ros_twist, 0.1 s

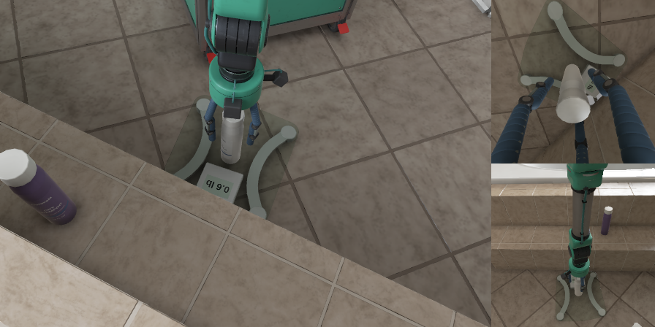R 597 -262 162, 2 -1 -100, 82 58 1, 83. Camera 1017 -437 905, -40 21 -89, 34 94 7

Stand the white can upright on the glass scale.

twist: {linear: {x: -0.004, y: 0.007, z: 0.047}, angular: {x: 0.00, y: 0.00, z: 0.00}}
gripper: {position: 0.082}
